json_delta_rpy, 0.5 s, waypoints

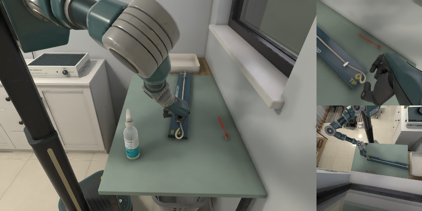R 354 -333 131, 6 27 -96, 84 -53 -9, 14, tips 17 26 107, 17 68 107, 7 43 74, -10 41 66, -21 39 60. Base. Camera -97 -766 638, 52 62 -58, 76 -64 -1

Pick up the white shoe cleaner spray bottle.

{"arm": {"position": {"x": -30.5, "y": 0.9, "z": 23.1}, "rotation": {"roll": 15.9, "pitch": -4.3, "yaw": 13.0}, "thumb": {"thumb_x": -0.1, "thumb_y": -0.1, "thumb_z": 0.7}, "index": {"index_x": 0.0, "index_y": 0.0, "index_z": -0.1}, "middle": {"middle_x": 0.0, "middle_y": 0.0, "middle_z": 0.1}, "ring": {"ring_x": 0.0, "ring_y": -0.7, "ring_z": 0.2}, "little": {"little_x": 0.3, "little_y": 0.2, "little_z": -0.8}}, "base": {"forward": -0.2, "left": -0.1, "turn_left": 0.0}}
